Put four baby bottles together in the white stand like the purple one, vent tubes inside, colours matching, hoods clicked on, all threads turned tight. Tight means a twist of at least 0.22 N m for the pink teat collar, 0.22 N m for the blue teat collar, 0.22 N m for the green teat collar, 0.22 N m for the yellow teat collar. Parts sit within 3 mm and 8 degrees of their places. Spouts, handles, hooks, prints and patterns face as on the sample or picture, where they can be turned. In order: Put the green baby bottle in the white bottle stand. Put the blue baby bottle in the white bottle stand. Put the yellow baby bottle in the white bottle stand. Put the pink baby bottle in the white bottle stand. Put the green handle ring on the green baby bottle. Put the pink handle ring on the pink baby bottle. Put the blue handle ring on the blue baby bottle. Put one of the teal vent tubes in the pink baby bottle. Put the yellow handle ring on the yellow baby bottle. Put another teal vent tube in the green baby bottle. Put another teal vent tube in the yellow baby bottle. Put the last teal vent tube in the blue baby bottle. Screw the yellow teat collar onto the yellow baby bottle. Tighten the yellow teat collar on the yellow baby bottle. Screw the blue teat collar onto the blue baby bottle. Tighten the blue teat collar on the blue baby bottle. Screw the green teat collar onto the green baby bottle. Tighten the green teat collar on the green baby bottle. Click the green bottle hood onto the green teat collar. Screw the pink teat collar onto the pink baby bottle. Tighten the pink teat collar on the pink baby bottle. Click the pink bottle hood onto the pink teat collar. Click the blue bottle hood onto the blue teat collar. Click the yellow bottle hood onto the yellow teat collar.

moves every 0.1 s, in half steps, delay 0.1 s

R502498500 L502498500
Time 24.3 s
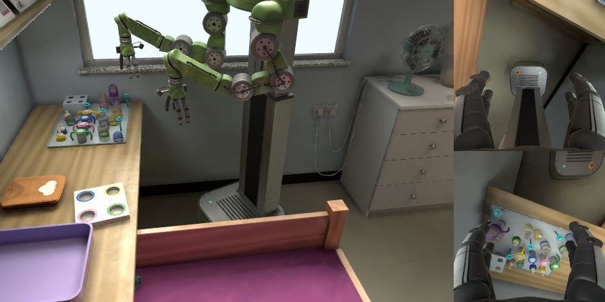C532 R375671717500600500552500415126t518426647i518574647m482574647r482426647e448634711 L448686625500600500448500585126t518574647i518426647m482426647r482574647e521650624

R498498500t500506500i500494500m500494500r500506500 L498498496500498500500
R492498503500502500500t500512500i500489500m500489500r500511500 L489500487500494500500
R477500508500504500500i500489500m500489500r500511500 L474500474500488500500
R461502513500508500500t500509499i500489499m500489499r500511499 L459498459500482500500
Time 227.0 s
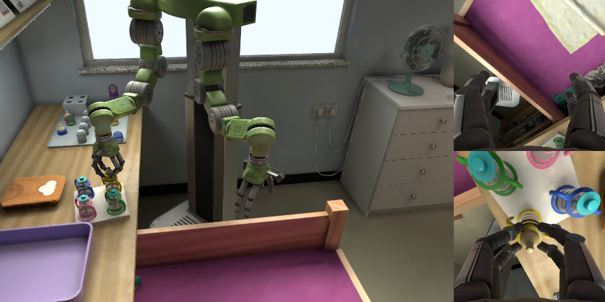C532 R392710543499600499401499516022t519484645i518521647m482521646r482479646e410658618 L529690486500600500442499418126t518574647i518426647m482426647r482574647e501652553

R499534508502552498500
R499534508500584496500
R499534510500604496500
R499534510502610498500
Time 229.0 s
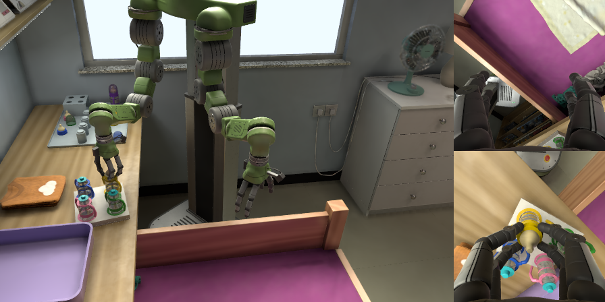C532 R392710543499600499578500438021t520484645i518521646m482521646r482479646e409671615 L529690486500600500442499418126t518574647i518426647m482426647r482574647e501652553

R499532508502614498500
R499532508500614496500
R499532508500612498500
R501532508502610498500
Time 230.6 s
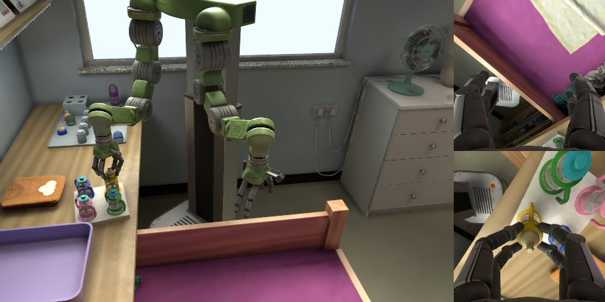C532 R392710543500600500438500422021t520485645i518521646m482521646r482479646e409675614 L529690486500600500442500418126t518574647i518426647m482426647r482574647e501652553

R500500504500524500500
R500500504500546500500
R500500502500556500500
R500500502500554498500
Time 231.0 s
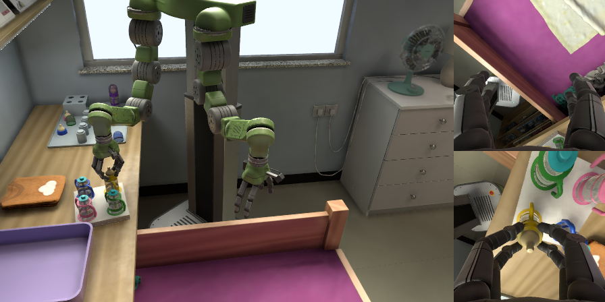C532 R392710543500600500425499434021t520485645i518521646m482521646r482479646e409675614 L529690485500600500442500418126t518574647i518426647m482426647r482574647e501652553

R500500502500534498500
hold
hold
Rt498529484i500455472r500544473
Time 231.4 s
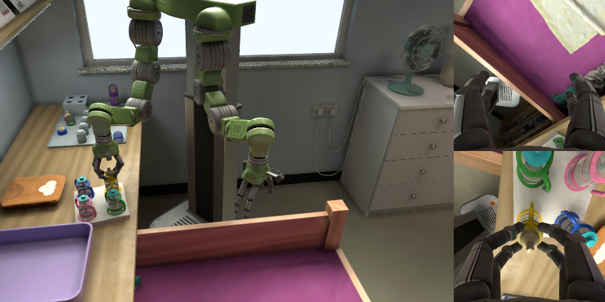C532 R392710543500600499411500455021t520485645i518521646m482521646r482479646e409676614 L529690486500600500442500418126t518574647i518426647m482426647r482574647e501652553

R500502504t498517492i500467484m500468484r500532484
Rt499493500i500496497m500497497r500503497
R500500504t499475502i500518500m500519500r500481500
Rt499472502i500523500m500524500r500477500
R500498502t498475501i500527501m500527501r500475501
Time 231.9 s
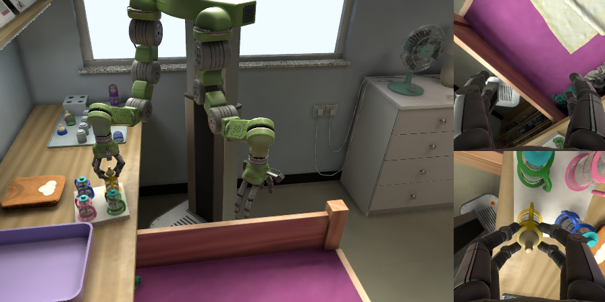C532 R392711544500600500411500455039t520471646i518526646m482527646r482473646e409676614 L529690486500600500442500418126t518574647i518426647m482426647r482574647e501652553

R500490502t499491500i500512500m500512500r500488500
R498478506t499499500i500503500m500502500r500497500
R489464513500496500500i500498500
R480452523500492500500t500502500r500502500
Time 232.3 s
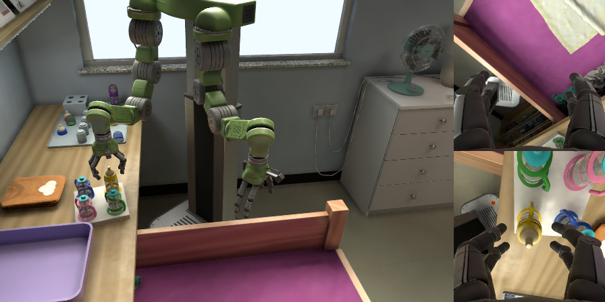C532 R391708544500600500411500455072t518456647i518544647m482544647r482456646e409674614 L529690485500600500442500418126t518574647i518426647m482426647r482574647e501652553

R459458541500484500500
R437472561500478502500
R422490574500472502500
R418502578500470500500
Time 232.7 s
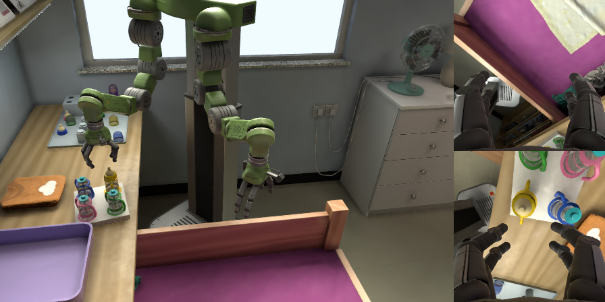C532 R383701552500600500416500446070t518457647i518543647m482543647r482457646e407666620 L529690486500600500442500418126t518574647i518426647m482426647r482574647e501652553

R416508580500468500500
R418510580502468500500
R418510580502468502500
R418510580502470502500
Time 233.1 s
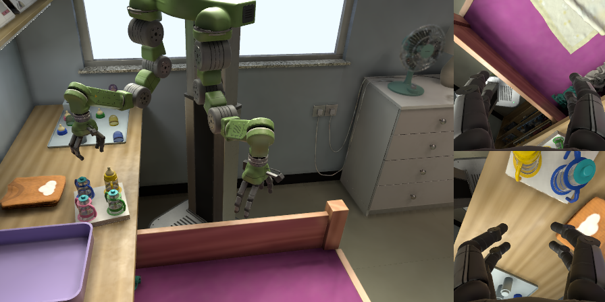C532 R363702570501600500433500426070t518457647i518543647m482543647r482457646e405666629 L529690486500600500442500418126t518574647i518426647m482426647r482574647e501652553

R418512582500470502500
R420512582500468500500
R421512584502468500500
R423510584502470502500
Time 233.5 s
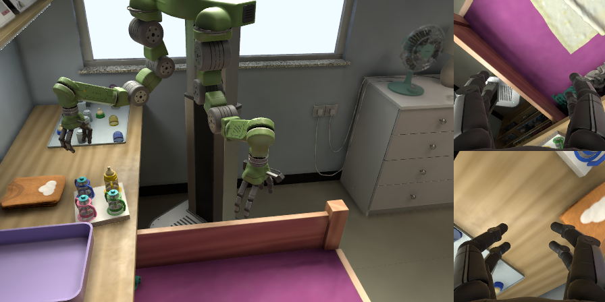C532 R348704585501600499449500414070t518457647i518543647m482543647r482457646e402666634 L529690486500600500442500418126t518574647i518426647m482426647r482574647e501652553

R425510587500470502500
R429510591500468502500
R431510593502468502500
R435510595502470502500
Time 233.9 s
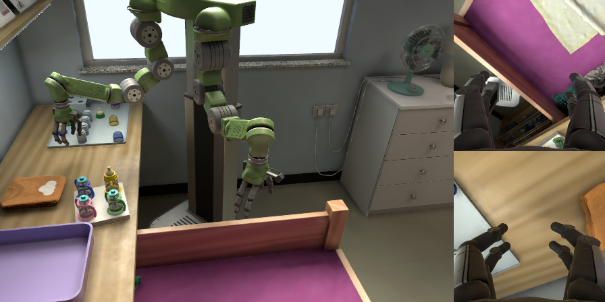C532 R330707606501600499474499404070t518457647i518543647m482543647r482457646e397665637 L529690486500600500442500418126t518574647i518426647m482426647r482574647e501652553

R438510598502470502500
R440510598502468502500
R440510598500468502500
R442510600500468500500
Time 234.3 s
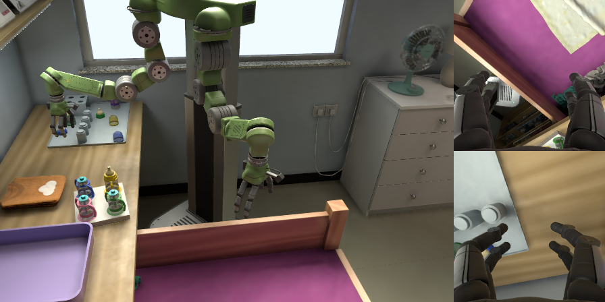C532 R318709623500600500493500400070t518457647i518543647m482543647r482457646e391663641 L529690486500600500442500418126t518574647i518426647m482426647r482574647e501652553

R444510600502470500500
R444510598502470502500
R445512596502470502500
R449514592502470502500
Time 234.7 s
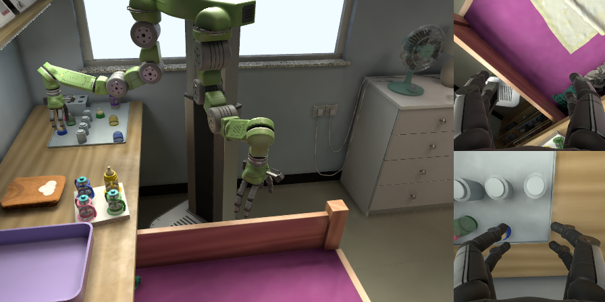C532 R305712644501600499516499401070t518457647i518543647m482543647r482457646e381661647 L529690486500600500442500418126t518574647i518426647m482426647r482574647e501652553

R458520577500476502500
R468528558500482502500
R479526535502488502500
R491520517502494502500
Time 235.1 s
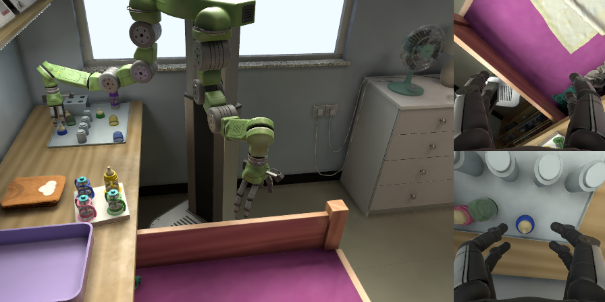C532 R296716661501600499534499406070t518457647i518543647m482543647r482457646e372658653 L529690486500600500442500418126t518574647i518426647m482426647r482574647e501652553

R498510506
R500502502
hold
hold
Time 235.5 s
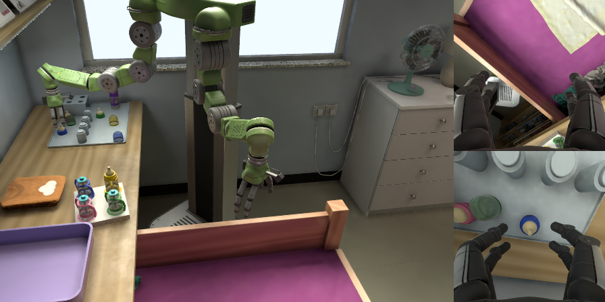C532 R294719663500600500537500407070t518457647i518543647m482543647r482457646e371659653 L529690486500600500442500418126t518574647i518426647m482426647r482574647e501652553

hold
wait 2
R502498498
hold
hold
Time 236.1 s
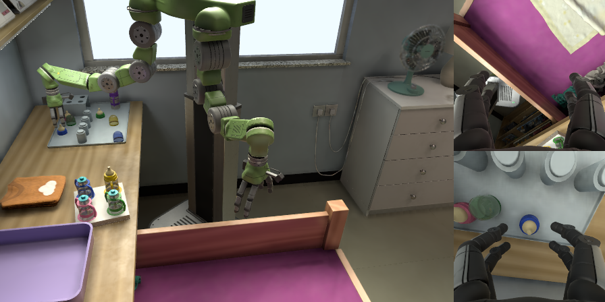C532 R294719663500600500536500407070t518457647i518543647m482543647r482457646e371659653 L529690486500600500442500418126t518574647i518426647m482426647r482574647e501652553

R502500502
hold
R502512502t500505500i500495500m500495500r500505500
R500538500t500511500i500489500m500489500r500511500
R500558500t500512500i500488500m500488500r500512500
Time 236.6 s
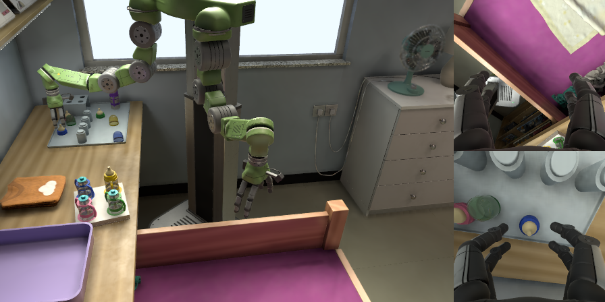C532 R294720663500600500536500407068t518458647i518542647m482542647r482458646e371659653 L529690486500600500442500418126t518574647i518426647m482426647r482574647e501652553

R500562500t500512500i500488500m500488500r500512500
R500550500t500512500i500488500m500488500r500512500
R502528502t500512500i500488500m500488500r500512500
R502510502t500510500i500488500m500488500r500512500
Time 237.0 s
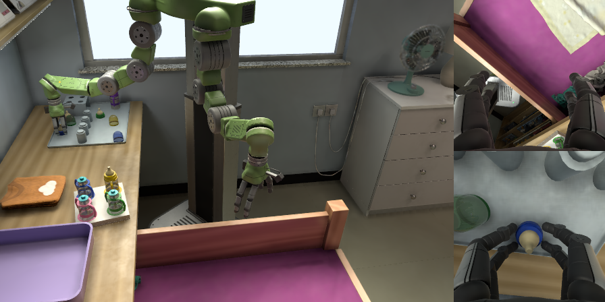C532 R294732663501600500536500407040t518473647i518529647m482529647r482472647e370662653 L528690486500600500442500418126t518574647i518426647m482426647r482574647e501652553

Rt500503499i500495499m500496499r500504499
Rt500506497i500489496m500489496r500510496
Rt500511495i500483493m500483493r500516493
Ri500484494m500484494r500516494
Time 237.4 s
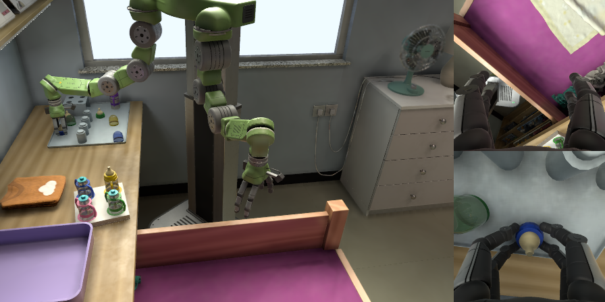C532 R294733663500600500536500407032t518477647i518524647m482524647r482476647e370662653 L529690486500600500442500418126t518574647i518426647m482426647r482574647e501652553

hold
Rm500486495
hold
R502498500
R502492500
R500482500
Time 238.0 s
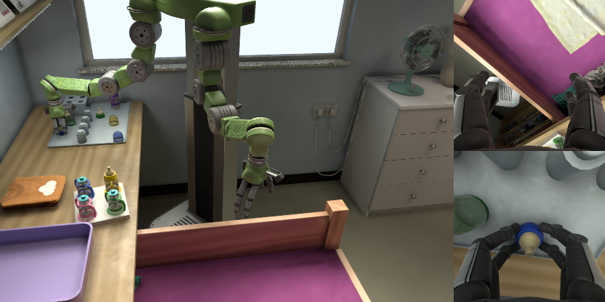C532 R294734663500600500536500407030t519478646i518524646m482523646r482476646e370662653 L529690486500600500442500418126t518574647i518426647m482426647r482574647e501652553

R500472502
R502470502
R502472502
R502478500
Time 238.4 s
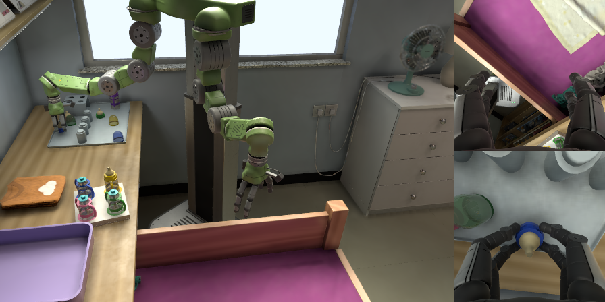C532 R294729663500600500536500407030t519478646i518524646m482523646r482476646e371662653 L529690486500600500442500418126t518574647i518426647m482426647r482574647e501652553

hold
hold
hold
R500488500
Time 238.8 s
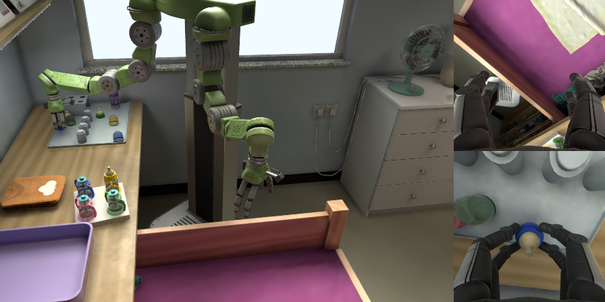C532 R294726663500600500536500407030t519478646i518524646m482523646r482476646e371661653 L529690486500600500442500418126t518574647i518426647m482426647r482574647e501652553

R502476500500498500500
R506456494500496500500
R513444483500492500500
R525448456500480500500
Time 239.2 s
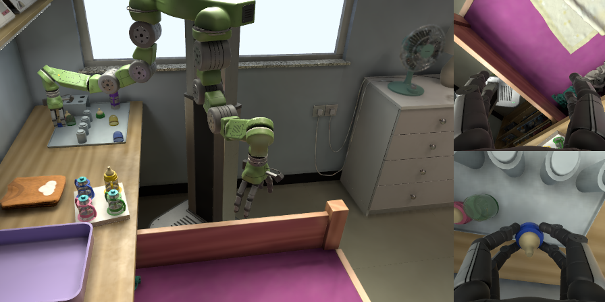C532 R295720662500600500538500408030t519478646i518524646m482523646r482476646e371660653 L528690486500600500442500418126t518574647i518426647m482426647r482574647e501652553

R539464433500468498500
R546478421500462498500
R546486419500460500500
R546488419498460500500
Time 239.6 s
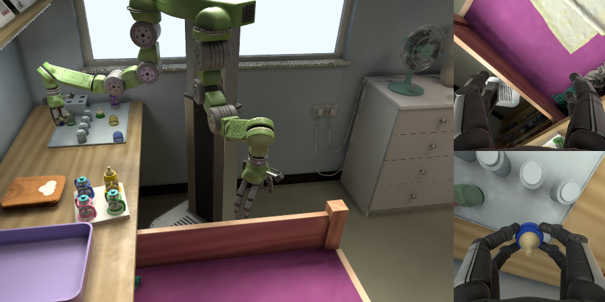C532 R303713648500600500559500419030t519478646i518524646m482523646r482476646e378660648 L529690486500600500442500418126t518574647i518426647m482426647r482574647e501652553

R548488419498460498500
R546488419500460498500
R546488419500460498500
R546488419498460498500
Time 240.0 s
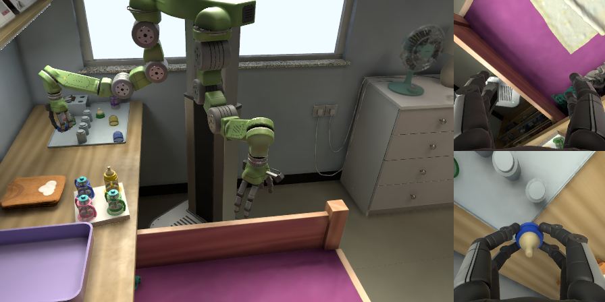C532 R313710630500600501580501440030t519478646i518524646m482523646r482476646e387660643 L529690486500600500442500418126t518574647i518426647m482426647r482574647e501652553

R546488419498462500500
R546488419498462500500e527490484 Le500502500
R546488419498460500500
R546488419498460498500
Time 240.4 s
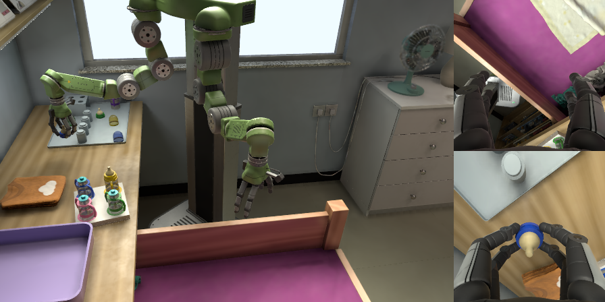C532 R321708615499600500592501462030t519478646i518524646m482523646r482476646e393660639 L529690486500600500442500418126t518574647i518426647m482426647r482574647e501652553

R546488421500462498500
R546488421500460500500
R546488421498460500500
R546486419498462500500
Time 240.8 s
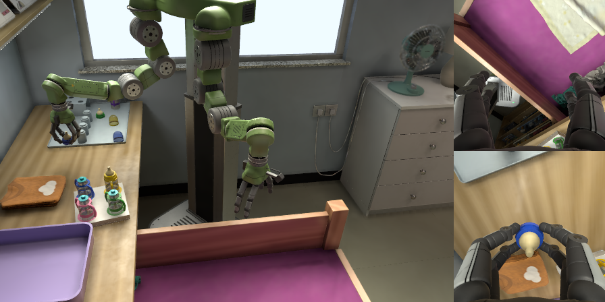C532 R333705595499600501600501495030t519478646i518524646m482523646r482476646e397658635 L529690486500600500442500418126t518574647i518426647m482426647r482574647e501652553

R546488419498462498500
R546488419498460498500
R544488421498460500500
R544486421498460500500
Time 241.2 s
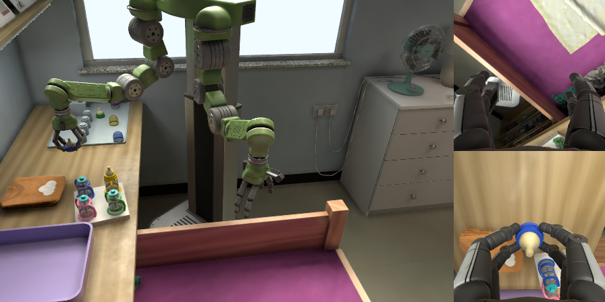C532 R342703579500600501598500520030t519478646i518524646m482523646r482476646e398656630 L529690486500600500442500418126t518574647i518426647m482426647r482574647e501652553

R546486421498462500500
R546486421498462500500
R546488421498460500500
R546488419498460498500
